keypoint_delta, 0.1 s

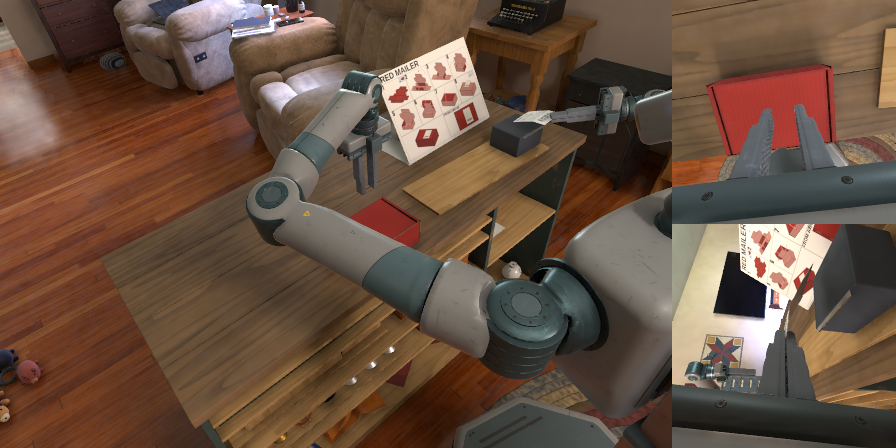R 582 711 1198, -98 12 16, 12 99 -2, 0. L 8 681 898, -1 100 2, 78 0 62, 27. Base. Camera 863, -7 66 74, 99 10 0

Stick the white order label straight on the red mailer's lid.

R443501463502505500500496500 L499500500 B500500500
